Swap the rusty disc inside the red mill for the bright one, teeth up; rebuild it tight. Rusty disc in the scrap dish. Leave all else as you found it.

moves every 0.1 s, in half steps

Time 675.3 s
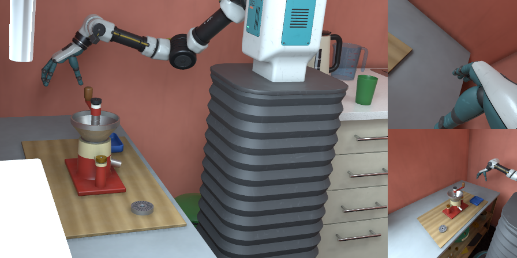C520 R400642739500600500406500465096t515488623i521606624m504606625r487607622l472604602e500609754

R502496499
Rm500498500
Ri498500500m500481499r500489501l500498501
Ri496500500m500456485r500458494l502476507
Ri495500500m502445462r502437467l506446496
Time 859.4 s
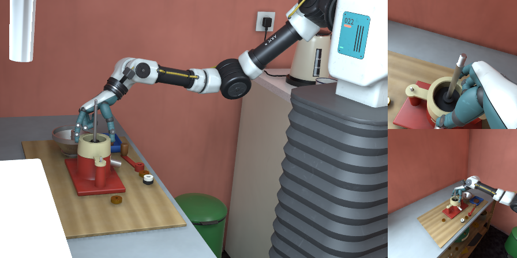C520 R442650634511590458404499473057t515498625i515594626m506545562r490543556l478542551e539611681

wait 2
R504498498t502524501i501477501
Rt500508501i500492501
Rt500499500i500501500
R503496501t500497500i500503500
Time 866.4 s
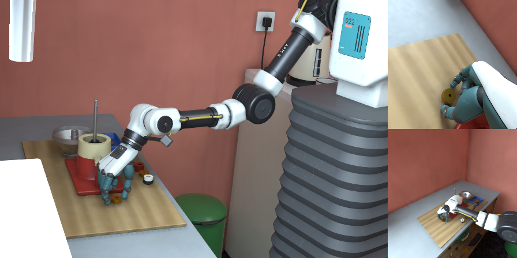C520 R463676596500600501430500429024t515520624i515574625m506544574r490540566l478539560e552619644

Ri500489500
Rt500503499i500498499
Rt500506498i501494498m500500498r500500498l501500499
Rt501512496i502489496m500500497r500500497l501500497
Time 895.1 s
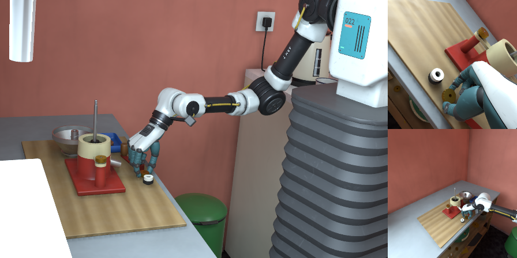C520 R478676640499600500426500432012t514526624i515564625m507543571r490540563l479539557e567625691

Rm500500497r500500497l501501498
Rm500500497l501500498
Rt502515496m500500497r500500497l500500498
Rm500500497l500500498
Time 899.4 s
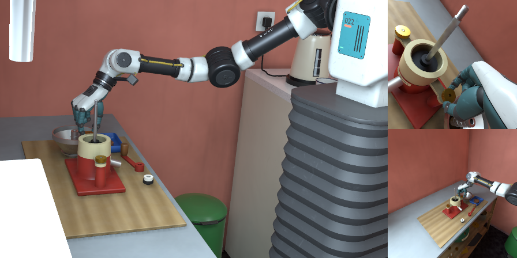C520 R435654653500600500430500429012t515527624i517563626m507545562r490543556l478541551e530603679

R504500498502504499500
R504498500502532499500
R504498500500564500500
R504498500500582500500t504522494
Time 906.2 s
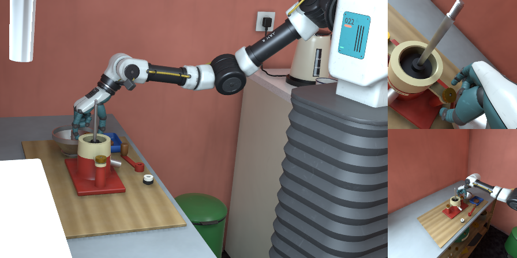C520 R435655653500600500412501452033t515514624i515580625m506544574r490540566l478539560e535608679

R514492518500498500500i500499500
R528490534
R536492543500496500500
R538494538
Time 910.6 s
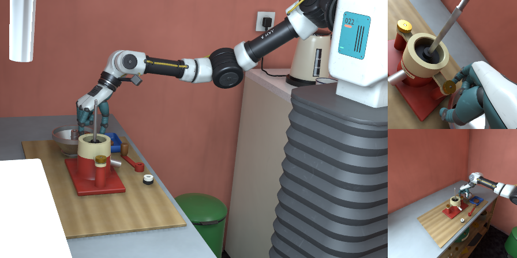C520 R438654659500600500427500431035t515514624i515584625m506544574r490540566l478539560e533604686

R542496543502498499500i500495500
R563494510500496500500
R549494468
R517496443500496500500
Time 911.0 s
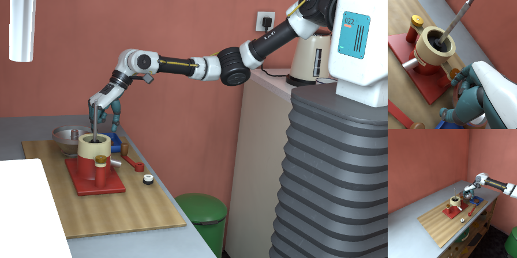C520 R446654663500600500429500430033t515513624i515580625m506544574r490540566l478539560e540606697

R480498448500496500500
R455498471500496500500
R451496502i500503500
R459496526501498502500i498507500
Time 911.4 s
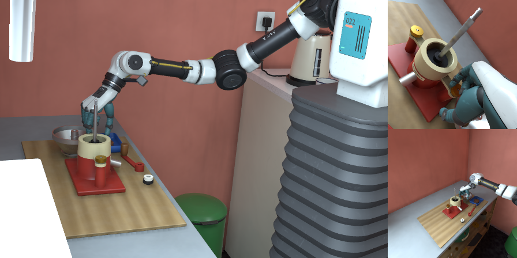C520 R441654654501600499431500427030t515513624i518574625m506544574r490540566l478539560e535606686

R475496554503498501500i497508500
R501498563i497501500
R537496545500498500500i499497500
R563494514501496502500i500496500
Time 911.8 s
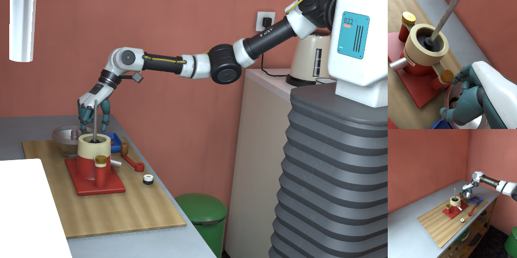C520 R439655664501600500432500427035t515514624i514583625m506544574r490540566l478539560e534603691

R554494473
R524496444500496500500i501498500
R483498446
R455498465500496500500
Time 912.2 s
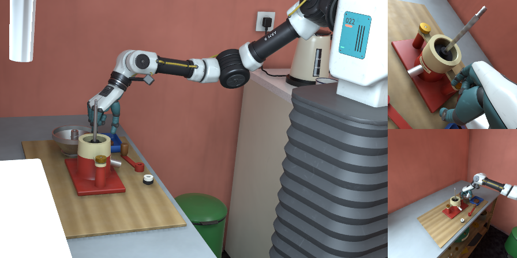C520 R445654657500600500434500425032t515513624i515578625m506544574r490540566l478539560e538607691

R443498479
R443498483501498502500t500505500i498500501
R457498490t500512500i497497502
R468496501t500512500i496506503
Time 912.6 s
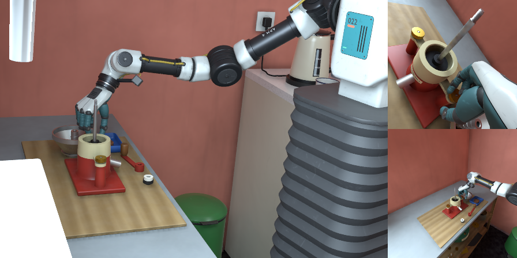C520 R439655652501600499437500423016t515518624i519554622m506544574r490540566l478539560e530602679

Rt500512500i497507504
Rt500502499i497509503
Rt500508498i498504502m500500499r500500499l500500499
R481494517503502503500t501515496i499498499m500500497r500500497l501500497
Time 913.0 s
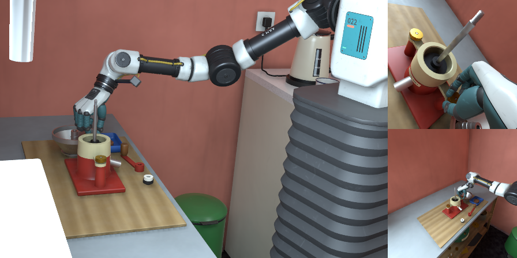C520 R438655651501600499436500423003t515528624i519548621m506544574r490540566l478539559e529602678

Rt502520494i501493497
Ri501492497m500500497r500500497l501501497
Rt500513496m500500497r500500497l501501497
Rt498509497i499495499m500500497
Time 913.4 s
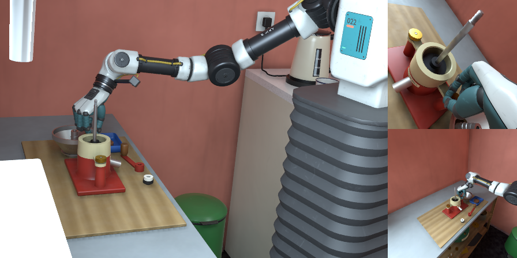C520 R437655650502600499436500423000t519535622i519545621m506544570r490540562l479540556e529601677

Rt498505499i499499501m500500497r500500497l500500498
Rt497502499i498502501m500500497r500500497l500500498
Rt497500500i499505502m500500497l500500498
R485494522503512503500t497498501i498508503m500501498r500501499l500501499
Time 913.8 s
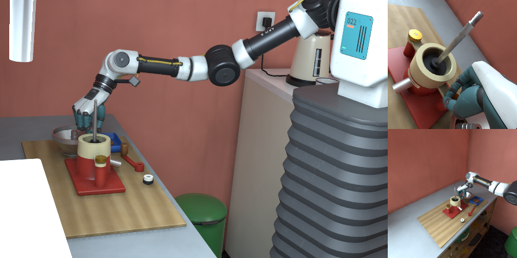C520 R438655650502600499436500423000t518534623i518544621m506544566r490540559l479540553e529601677

R486494523504532505500t497497501m500501500r499502500l500501500
R485494522504546505500i498509504m500500502r500501501l500500502
R485494522503554503500t498500500i498507503m500499503r500500502
R485496522503554503500i497515503m500499503r500500503l500499503
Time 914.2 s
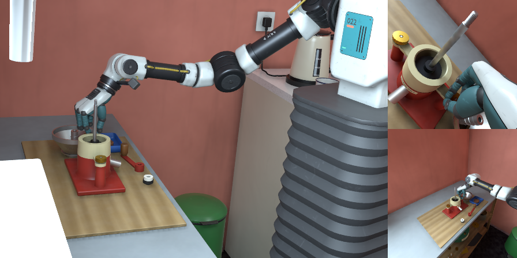C520 R437655650501600499419500442000t516532624i519544621m506544567r490541559l478540554e534607679

R486496523503554503500i497516504m500500503r500500503
R487494525503556503500t499501500i496521505m500500506r500499505l500499504
R487492525505554502500i496525507r500499505l501499504
R487492525505536502500i495529507r500499503l501499502
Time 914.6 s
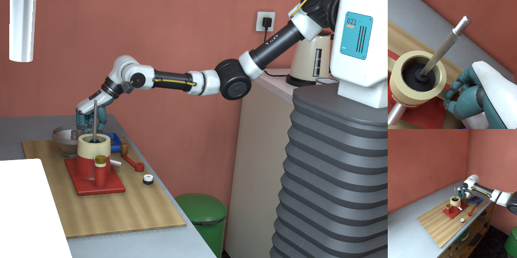C520 R437655650501600498403501474000t515531624i519544619m506543573r490540565l478539558e538611675

Ri494532508l500500501
R487492525i493536508
Ri492539508
R499500503500500500500i491542507
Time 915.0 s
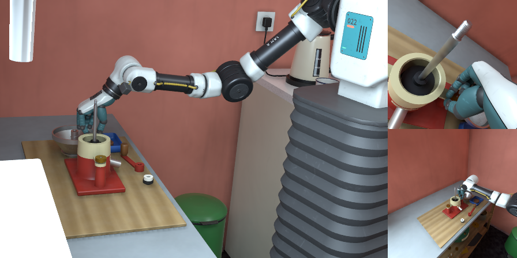C520 R438655650501600499402501480000t515532624i518546620m506543574r490540566l478539559e538612674

Ri490545506
Ri491543504
Ri499497500
Ri503478500
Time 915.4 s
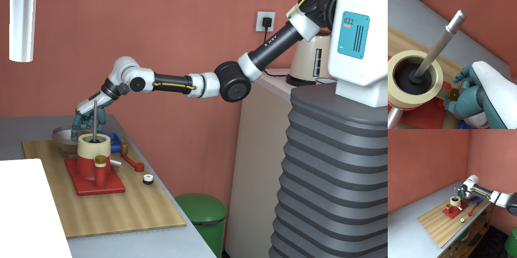C520 R436656651501600498402501481020t515531624i512588626m506543574r490540566l478539559e538612675

Rt500501500i503476499
Rt501496500i502488498
Rt501483501i501509499
Rt500483500i500515499
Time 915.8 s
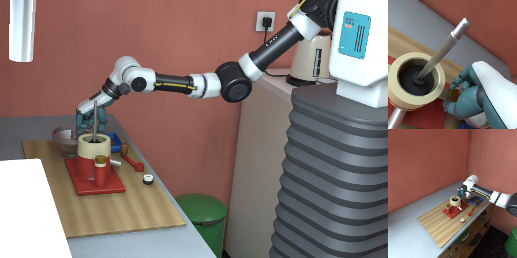C520 R437656650501600499402501480014t515526624i515568626m506543574r490540566l478539559e538612674

Ri500512500
Ri500504500
hold
hold
hold
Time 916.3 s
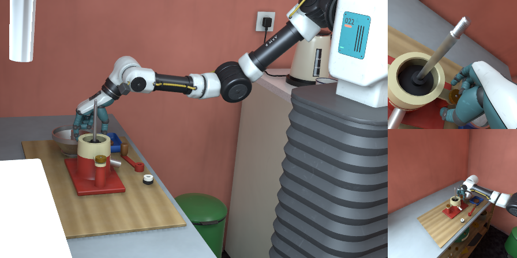C520 R437656650501600499402501480032t515514624i515580626m506543574r490540566l478539559e538612674

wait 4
R494492511501500502500
R489490520503494503500
R491490519503466503500
R499494507501436502500
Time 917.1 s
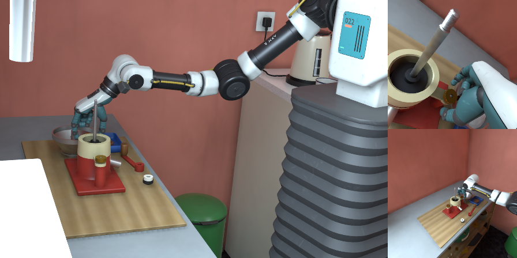C520 R435655653500600500404500472032t515514624i515580626m506543574r490540566l478539559e537610676

R501494502500418500500
R503496501500416500500
R502494499498432501500
R504494498498462501500
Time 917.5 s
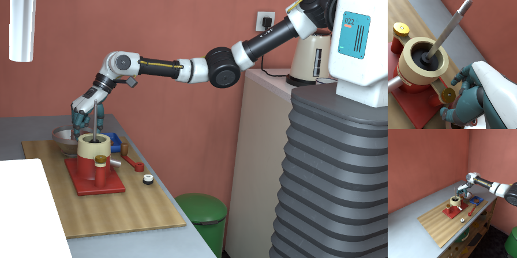C520 R435655653500600500431500427032t515514624i515580626m506543574r490540566l478539559e529602678

hold
hold
Rt501512500i500489500
Rt501513500i500488500
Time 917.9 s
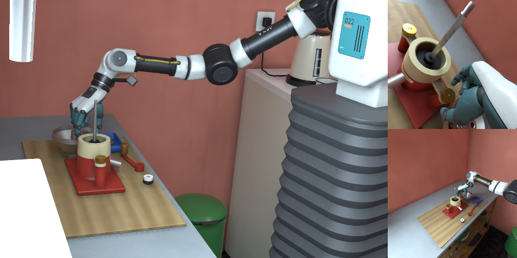C520 R435655653500600500436500423029t515516624i515578626m506543574r490540566l478539559e528600678

Rt500512500i500487499
Rt500510500
Rt500497500i500494500
hold
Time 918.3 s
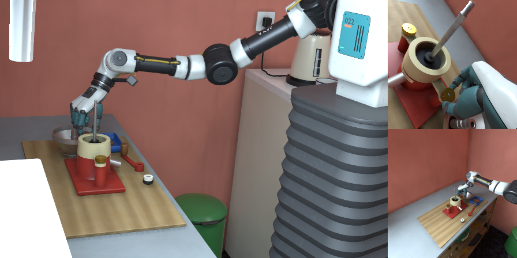C520 R435655653500600500436500424013t515526625i515566625m506543574r490540566l478539559e528600678

Rt500507498i501495499
Rt501517496i502487495m500500497r500500498l501501498
Rt501520495i502484494r500500497l501501497
Rm500500497r500500497
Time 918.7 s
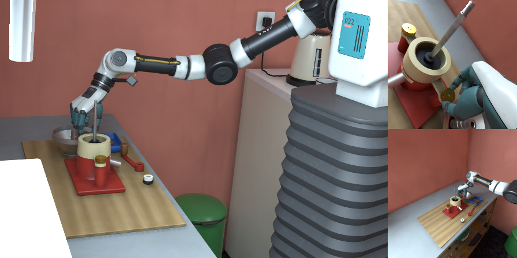C520 R435655653500600500436500424011t516527624i515564625m506544572r490540564l479539557e528600678

Rt501518495m500500497r500500497l501500498
Ri503484495m500500497r500500497l500500498
Rm500500497r500500497l500500498
hold
Rm500500497r500501497l500501498
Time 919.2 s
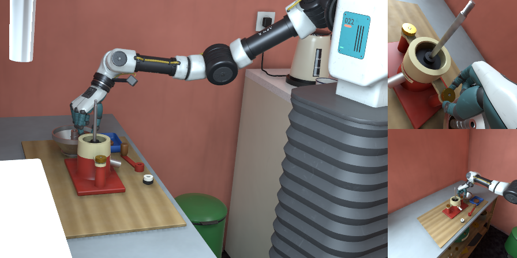C520 R435655653500600500435500424011t516527624i516564625m506544568r490540560l479540554e528600678

Rt501520494i502482493m500500497l500501498
Rt502521494i503481493m500500497l500501498
R504496498500502500500m500500497r499501498l500501498
R504496498500518500500m500501498
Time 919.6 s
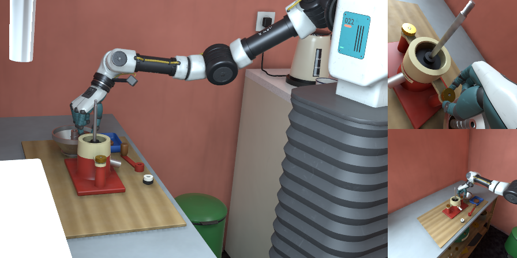C520 R435655653500600500435500424011t516528624i516564625m506544564r490541557l478541552e528600678

R504496498500536500500
R506496498500548500500r500502499
R504496498500552500500
R504496498501554502500
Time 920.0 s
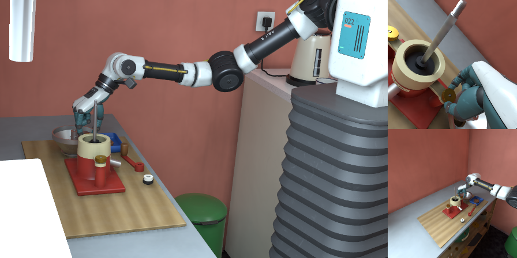C520 R435655653501600500416500446011t511528624i517564625m506545563r490543556l478542551e533606679

R502496499501554502500t508520494
R503496501500552500500t511521494
R503496501500552500500t513521494i501483494
R503496501500542500500
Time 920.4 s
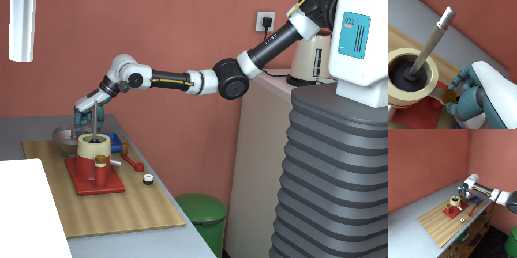C520 R435655653500600500402500478010t507529623i518563625m506545563r490543556l478542551e537611675

R504496498500490500500t515521494
hold
hold
hold
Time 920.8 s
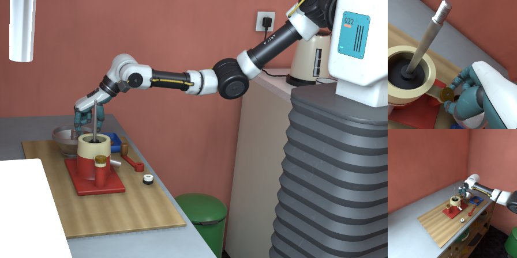C520 R435655654500600500403500475009t513529624i517563625m506545563r490543556l478542551e537610676

hold
R503496497500500500500
Rt511520493
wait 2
Rt509516495i501486495
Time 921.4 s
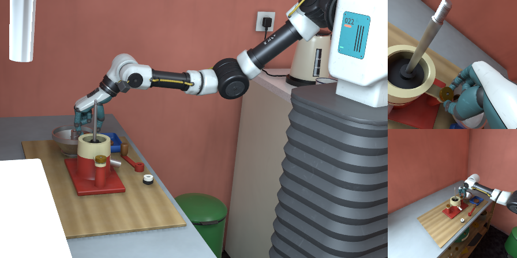C520 R435655655500600501403500475009t514530624i516563625m506545563r490543556l478542551e537610676

Rt503506499i500495499
Rt499499500i500501500
Rt500497500i501503500
Rt501495500i501505500
R503496497t502490500i500511500m500499505r500499502l501498502
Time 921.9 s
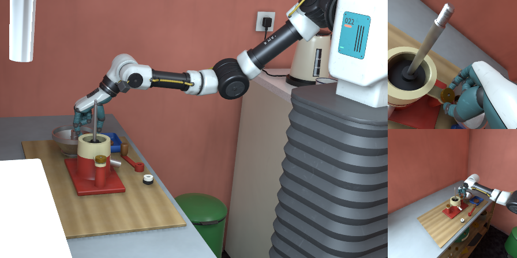C520 R435655654500600500403500475016t513525624i517567625m506545563r490543556l478541551e537610676

Rt503490500i499510500m500500506r500498506l501498505
Rt502494500i499506500m500500506r500499504l500499504
Rt501499500i499501500m500500506r500499503l500499503
Rm500499505r500498504l500500502
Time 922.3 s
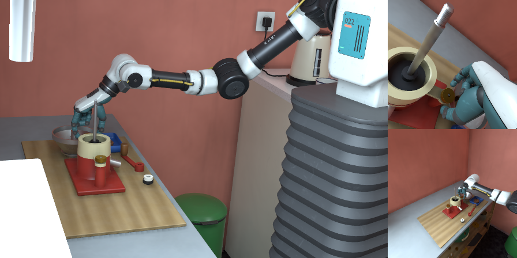C520 R435655654500600500403500475027t515518624i516575625m506544571r490541561l478539556e537610676

hold
Rm500500502l500500502
Rr500500502
Rl500500502
Rr500501501
Rr500501501
Rl501500501
hold
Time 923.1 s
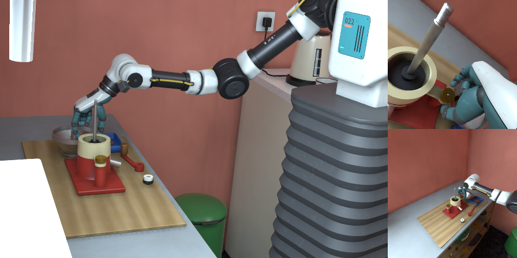C520 R435655654500600500403500475026t515518624i516575625m506544574r490540566l479539560e537610676

hold
hold
R503494501
R503494501498498501500
R503496501
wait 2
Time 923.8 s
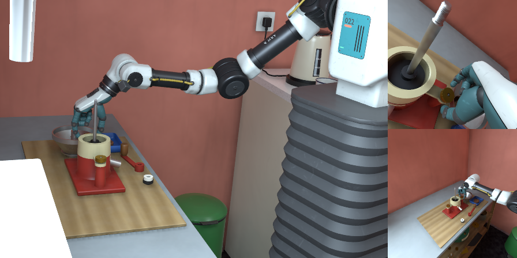C520 R435655654500600499404500474026t515518624i516575625m506544574r490540566l479539560e537610677

hold
R505494491
R506494484
R507494486502500499500
hold
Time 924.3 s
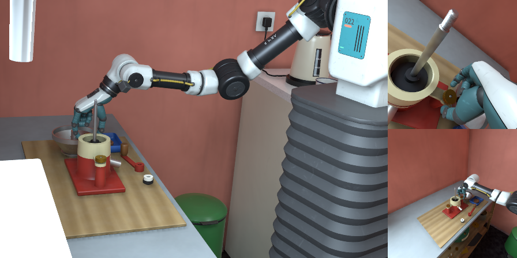C520 R435655652500600500404500474026t515518624i516575625m506544574r490540566l479539560e537611676

hold
hold
Rt500511500i500489500
hold
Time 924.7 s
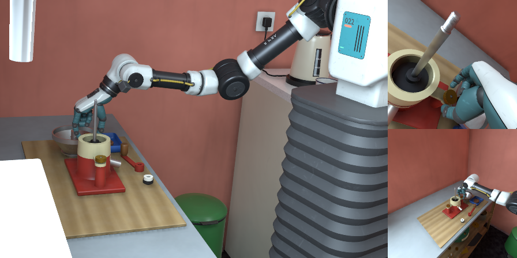C520 R435655652500600500404500474019t515523624i515570625m506544574r490540566l479539560e537611675

Rt500511500i500489500
Rt500501500i500499500
Rt501506498i501494498m500500498r500500498l500500499
Rt501513496i502488496m500500497r500500497l500500497
Rt501517495i502485495m500500497
Rt501518495i502483495m500500497r500500497l501500497
Rt501518495m500500497r500500497l501501498
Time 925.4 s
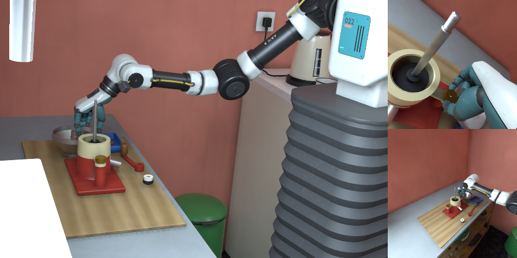C520 R435655652500600500404500474011t515528624i516564625m506544571r490540563l479539557e537611675

Rt501519494i502483494m500500497l501501498
Rt501520494i502482494m500500497r500500497l500500498
Rt502520494m500500497l500500498
Rm500500497r500500497l500500498
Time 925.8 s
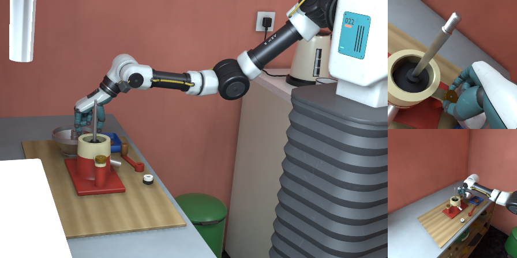C520 R435655652500600500404500474010t515528624i515563625m507544567r490540560l479540554e537611675

Rm500500497l500501498
hold
Rt501516496i502486496r500501499
Rt501505499i501495499m500500501r500501500
Rt500499500i500501500r500500501l500499501
Rt500497500i500503500
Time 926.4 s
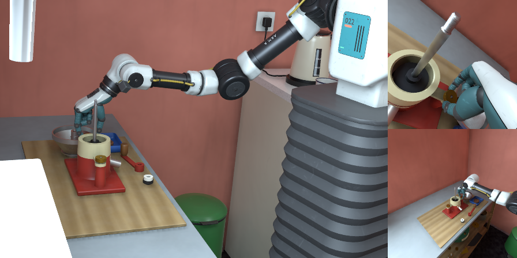C520 R435655652500600500404500474013t515526624i515565625m507544565r491540558l479540552e537611675

Rt500495500i500505500
Rt500491500i500510500m500500504r500500503l500500503
Rm500500506r500500504l500500503
Rt500496500m500500506r500499503
